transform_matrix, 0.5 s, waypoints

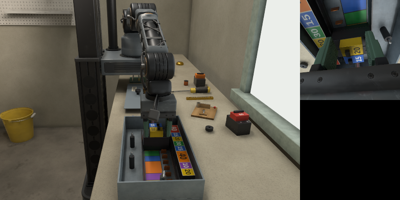R 103 -633 76, 0 0 -100, -100 3 0, 51. Base. Camera 25 -1224 404, 9 93 -37, 100 -9 1
matrix: -0.034 -0.999 -0.003 0.103 -0.999 0.034 0.000 -0.633 0.000 0.003 -1.000 0.076; gripper: 0.051
base: 0.000 0.000 0.000

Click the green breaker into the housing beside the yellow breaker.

matrix: 0.272 -0.962 -0.001 0.161 -0.962 -0.272 -0.005 -0.570 0.004 0.002 -1.000 0.121; gripper: 0.058
base: 0.000 0.000 -0.001
